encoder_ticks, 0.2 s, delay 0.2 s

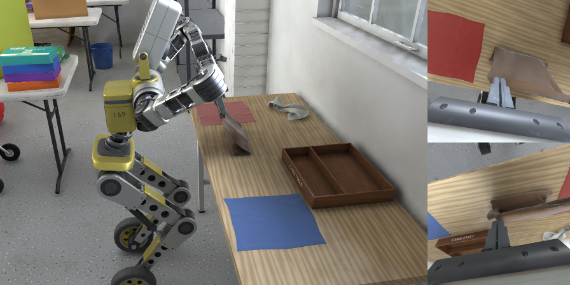R joints 130 38 -98 129 -74 84 -91, 338 -104 195, 32 0 -95, 0 100 0, 2. L joints 130 33 -98 127 107 -83 91, 339 82 194, 32 0 -95, 0 -100 0, 2. Torso joints 220. Base. Camera 51 -1626 866, 14 87 -47, 99 -16 0
3524,2482,934,3518,1210,3002,1012,2,3526,2423,930,3491,3261,1108,3087,2,220,0,0,2048

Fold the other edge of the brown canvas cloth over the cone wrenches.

3481,2481,920,3575,1237,2973,1058,1,3480,2420,923,3544,3291,1136,3134,0,220,0,0,2048
